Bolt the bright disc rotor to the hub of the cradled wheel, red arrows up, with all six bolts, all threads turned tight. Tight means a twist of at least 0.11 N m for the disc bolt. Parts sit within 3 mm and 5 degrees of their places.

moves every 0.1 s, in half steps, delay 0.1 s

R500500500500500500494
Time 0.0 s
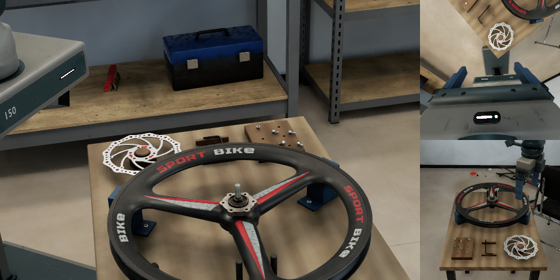C530 R461598570500600499458499409110e378519591

R499514496500494500500
R499534490500486500500
R498562483500474500500
R499586474500462500500
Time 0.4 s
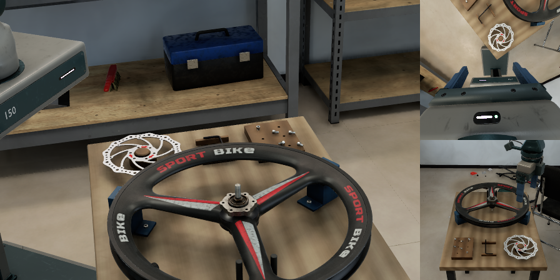C530 R461603569500600499464499407104e379519590

R497604470500456500500
R498612467500452500500
R496614469500452500500
R496614469500452500500
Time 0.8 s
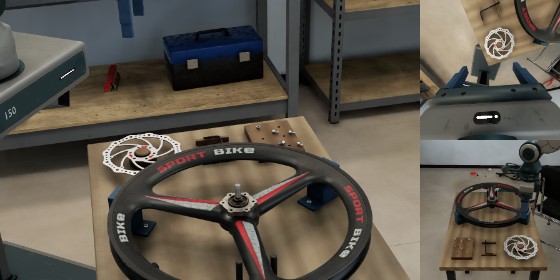C530 R460625562500600500497500400104e388520585

R496614469500452497500
R496614469500454497500
R496612469500460500500
R497612470500468500500
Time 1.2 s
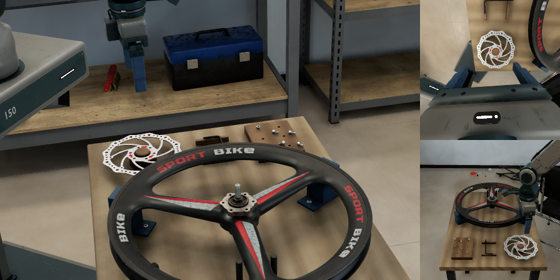C530 R460649556500600500530500405104e402524575

R497602476500478500500
R497588481499486499500
R498566486
R499546490
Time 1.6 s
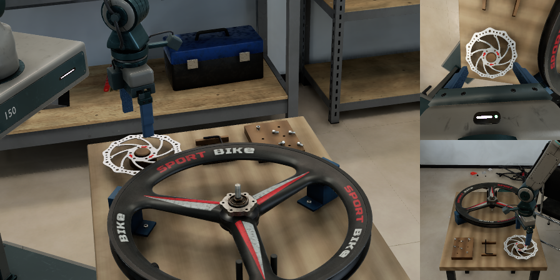C530 R459670551500600500545500410104e418533564

R500526494500500500500
hold
hold
hold
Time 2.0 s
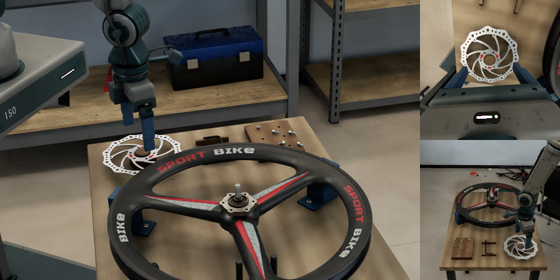C530 R459675550500600500545500411104e423537561

hold
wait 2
R501516501499498501500
R503532503
R503544503
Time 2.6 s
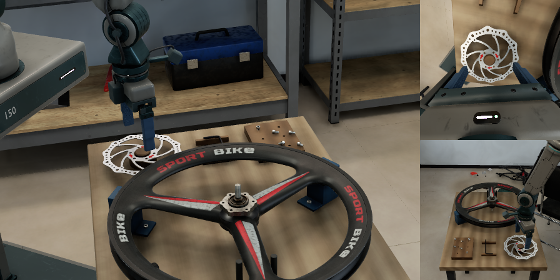C530 R459676550500600500545500411104e424538561

R501546501499498499500
R500538500
R500526500
R500512500
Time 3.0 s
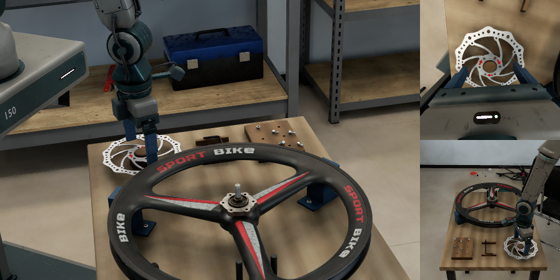C530 R460685551500600499546499411104e432544559

hold
hold
R499500501500500500478
hold
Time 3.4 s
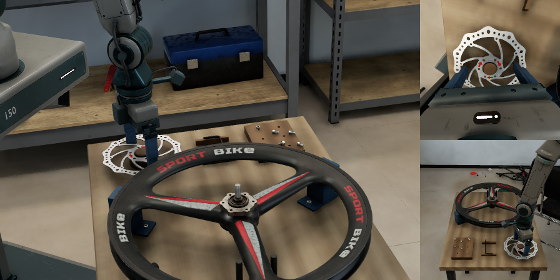C530 R460686551500600499546499411104e433545559

hold
hold
R500500500500502500483
hold
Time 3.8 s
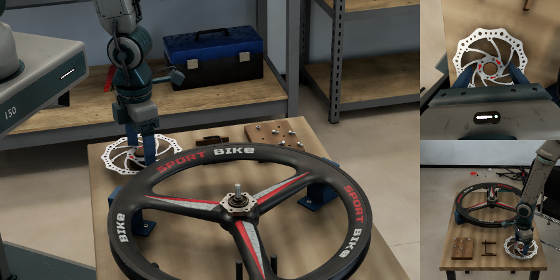C530 R460686551500600499546499411082e433545559

hold
hold
R500496500
R500488500500498500490
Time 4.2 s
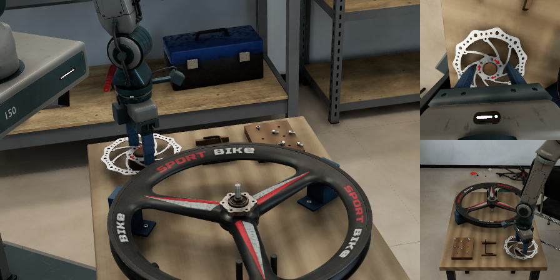C530 R460686551500600499546499411073e433545559

R500468500
R501444499500500500500
R504418496
R506406489500498500500
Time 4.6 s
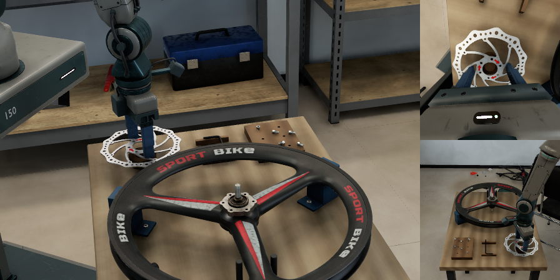C530 R460680551500600499546499411072e428540561

R520418471501494501500
R534438451501490501500
R551460425503486500500
R562472404501482499500
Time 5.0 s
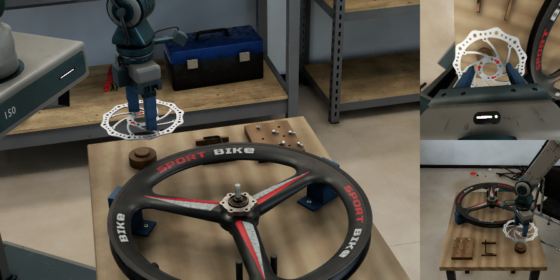C530 R464663545500600499550500413072e417533562

R570478395500480500500
R570480395499480499500
R562482407499482499500
R551484422500486500500
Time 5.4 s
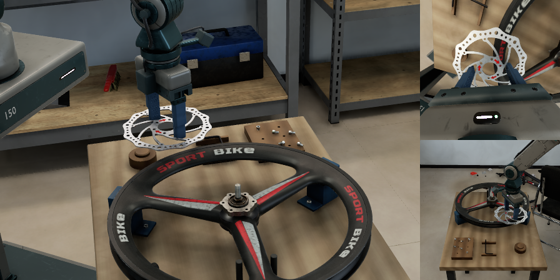C530 R478658524499600500561500421072e420540551

R537488443500490500500
R526492460499492499500
R512494481
hold
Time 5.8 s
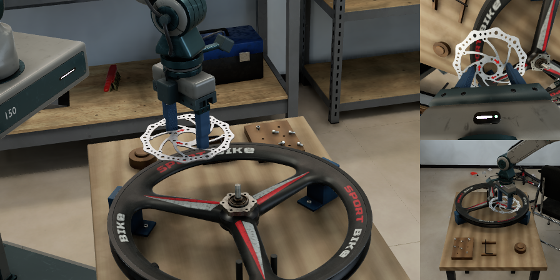C530 R486655511499600500568500426072e423546544

hold
hold
hold
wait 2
R515502478500506500500
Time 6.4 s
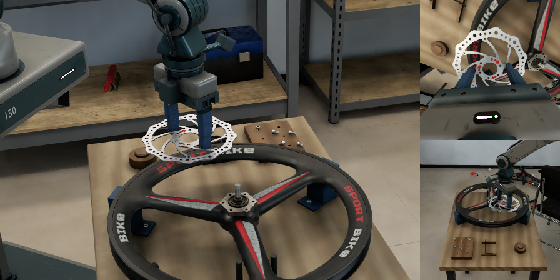C530 R487655510500600500568500427072e423546544

R531502454500514500500
R548506425500524500500
R560506408500528500500
R563506406499530499500
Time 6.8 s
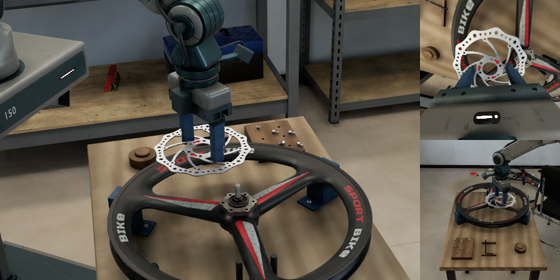C530 R494656499499600500558500419072e428552540

R557506414499528499500
R543506434499520499500
R531508454499514499500
R517518477499508499500
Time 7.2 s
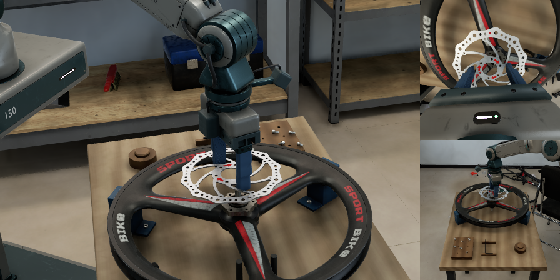C530 R505657483500600500543500410071e437570532

R506524492
R501518499
hold
hold
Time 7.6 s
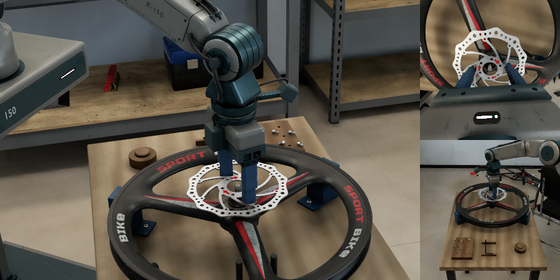C530 R507661481500600499541499409071e439576530

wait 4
R500500500
R500504500499500501500
R500508500
R500510500
R499510499
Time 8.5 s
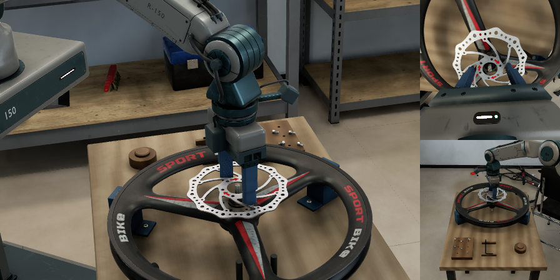C530 R507662481500600499541499409071e439576530

R499508499
R500508500
R500508500
R500508500
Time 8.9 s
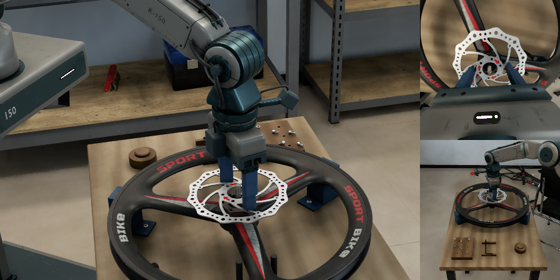C530 R507664481500600499541499409071e440577530

R499508501
R499508501
R500508500
R500506500
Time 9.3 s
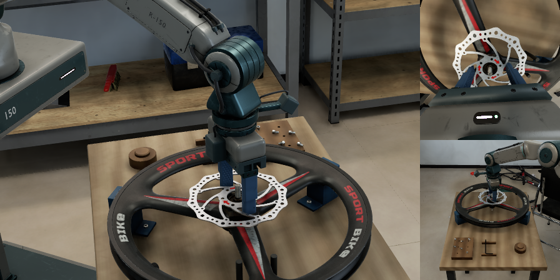C530 R507666481500600499541499409071e440578530

R500506500
hold
R500504500
hold
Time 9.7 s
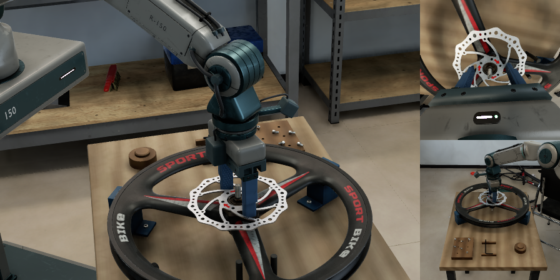C530 R507667481500600499541499409071e440579530

R500504500
hold
R500504500
hold
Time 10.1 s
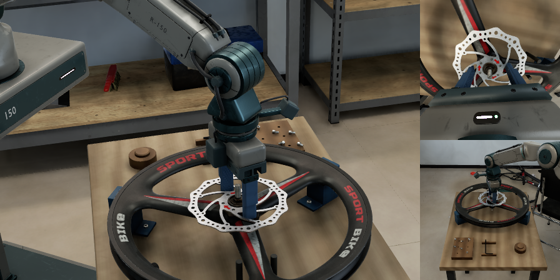C530 R507668481500600499541499409071e440579529

R500500500
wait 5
R500500500500500500510
R500500500500500500505
hold
hold
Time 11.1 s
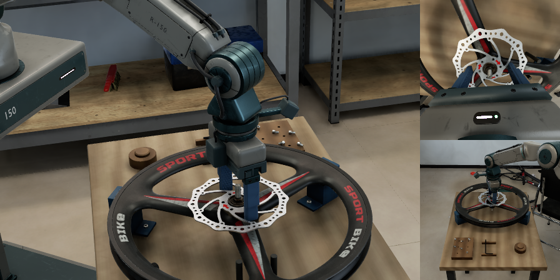C530 R507668481500600499541499409077e440579529

hold
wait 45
R500500500500500500504
hold
R500500500500500500504
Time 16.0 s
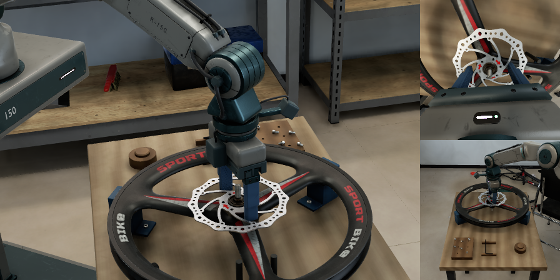C530 R507668481500600499541499409081e440579529

hold
hold
R500500500500504500500
R500500500500506500500
hold
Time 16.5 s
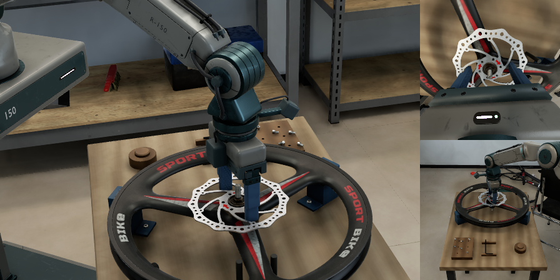C530 R507668481500600499540499408085e440579530

R500500500500502500500
hold
hold
hold
